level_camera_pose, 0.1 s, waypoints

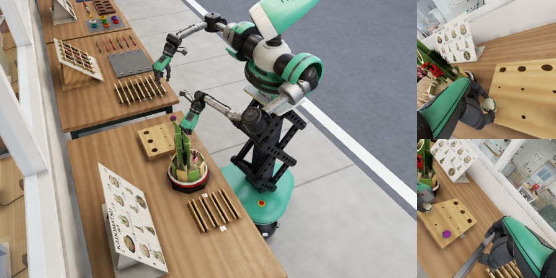R -241 971 1522, 1 100 0, -72 0 -70, 22, tips 15 21 125, 15 72 125, 6 43 74, -10 40 66, -21 39 60. L -132 1145 1295, -18 98 10, 49 0 87, 17, tips 15 -25 124, 15 -71 125, 7 -43 65, -10 -40 58, -21 -40 53. Base. Camera 1241, 0 67 74, 100 0 0
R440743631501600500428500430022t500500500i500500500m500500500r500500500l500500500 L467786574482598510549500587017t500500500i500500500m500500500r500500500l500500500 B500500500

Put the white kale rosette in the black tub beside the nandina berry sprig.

R440743631500600499428500430021i500499500 L467776574481598511550500587002t500489498i501511497m500499497r500500499l500500499
